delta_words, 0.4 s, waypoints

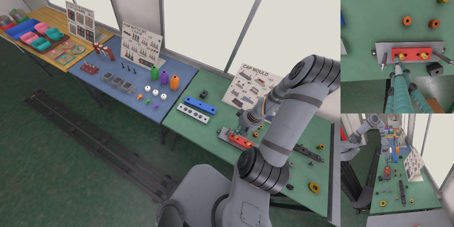R 408 788 315, 0 100 -1, 98 0 18, 7. Base. Head 40 60. Camera 891, 0 87 50, 100 0 0

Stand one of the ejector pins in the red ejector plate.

R down 10 away 1 tipaway 0 close 1 B500500500
